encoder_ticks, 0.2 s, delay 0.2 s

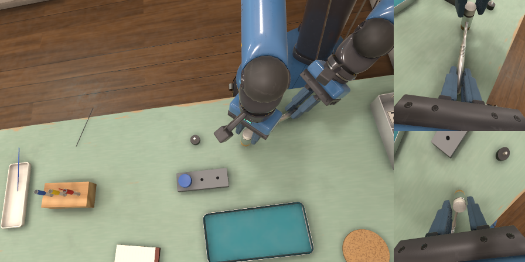R joints -30 32 49 -7 -77 -143, 566 34 912, 12 -6 -99, -10 -99 5, 32. L joints -11 -16 90 24 -31 147, 450 96 871, 64 -34 -69, -47 -88 -1, 14. Torso joints 845. Camera 762 140 1572, -20 -30 -93, -53 84 -16
1709,2409,2608,1971,1173,420,32,1921,1868,3068,2317,1696,3720,14,845

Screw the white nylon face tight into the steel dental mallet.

1710,2408,2609,1970,1174,154,23,1921,1868,3068,2317,1696,3720,0,845
